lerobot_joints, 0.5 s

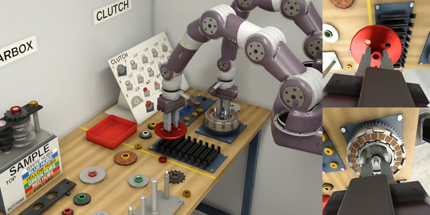R joints 4 41 36 97 -1 7 95, 393 -214 86, 0 0 -100, -99 14 0, 22. L joints -16 54 12 82 0 33 -5, 508 59 147, 0 0 -100, -37 -93 0, 25. Torso joints 907. Base. Camera -35 1343 1019, 36 -79 -50, -91 -41 0
{"right_j1.pos": 4.3, "right_j2.pos": 40.6, "right_j3.pos": 35.7, "right_j4.pos": 97.2, "right_j5.pos": -0.9, "right_j6.pos": 6.5, "right_j7.pos": 94.7, "right_grip.pos": 23, "left_j1.pos": -16.3, "left_j2.pos": 53.7, "left_j3.pos": 11.6, "left_j4.pos": 81.6, "left_j5.pos": -0.2, "left_j6.pos": 32.9, "left_j7.pos": -5.5, "left_grip.pos": 27, "t1.pos": 907.4, "forward.pos": 0.0, "left.pos": 0.0, "turn_left.pos": 0.0}

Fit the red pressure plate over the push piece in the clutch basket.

{"right_j1.pos": 5.0, "right_j2.pos": 33.4, "right_j3.pos": 33.8, "right_j4.pos": 101.6, "right_j5.pos": -0.3, "right_j6.pos": 11.1, "right_j7.pos": 93.8, "right_grip.pos": 31, "left_j1.pos": -16.3, "left_j2.pos": 53.7, "left_j3.pos": 11.6, "left_j4.pos": 81.6, "left_j5.pos": -0.2, "left_j6.pos": 32.9, "left_j7.pos": -5.4, "left_grip.pos": 0, "t1.pos": 907.5, "forward.pos": -0.1, "left.pos": 0.0, "turn_left.pos": 0.0}
